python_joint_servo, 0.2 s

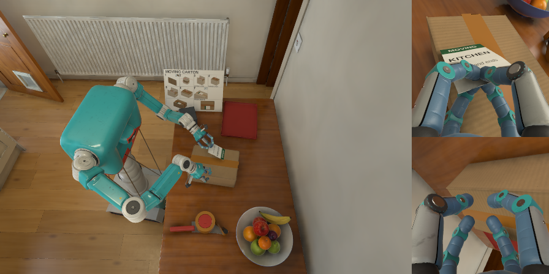R joints 77 45 -66 97 59 -70 -47, 590 -120 942, 54 18 -82, -43 90 -9, 26, tips 0 -20 123, 20 0 123, 0 19 123, -19 0 123. L joints 31 12 -21 107 -163 62 -19, 582 77 920, 78 -44 -44, 10 -61 79, 0, tips 0 7 118, 8 0 118, 0 -6 117, -6 0 117. Torso joints 404. Base. Camera 673 -660 2129, -9 55 -83, 98 18 1
right.servo_j([1.347, 0.783, -1.154, 1.689, 1.023, -1.217, -0.815])
right.gripper.move(0.026)
right.move_thumb(0.000, -0.020, 0.123)
right.move_index(0.020, 0.000, 0.123)
right.move_middle(0.000, 0.019, 0.123)
right.move_ring(-0.019, 0.000, 0.123)
left.servo_j([0.549, 0.216, -0.368, 1.862, -2.850, 1.089, -0.329])
left.gripper.move(0.000)
left.move_thumb(0.000, 0.007, 0.118)
left.move_index(0.008, 0.000, 0.118)
left.move_middle(0.000, -0.006, 0.117)
left.move_ring(-0.006, 0.000, 0.117)
torso.move(0.404)
base.move(0.000, 0.000, 0.000)

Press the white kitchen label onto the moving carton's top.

right.servo_j([1.342, 0.765, -1.176, 1.686, 0.962, -1.125, -0.920])
right.move_middle(0.000, 0.020, 0.123)
left.servo_j([0.546, 0.248, -0.400, 1.861, -2.849, 1.063, -0.292])
left.move_thumb(0.000, -0.006, 0.109)
left.move_index(-0.012, 0.000, 0.102)
left.move_middle(0.000, 0.012, 0.103)
left.move_ring(0.012, 0.000, 0.103)
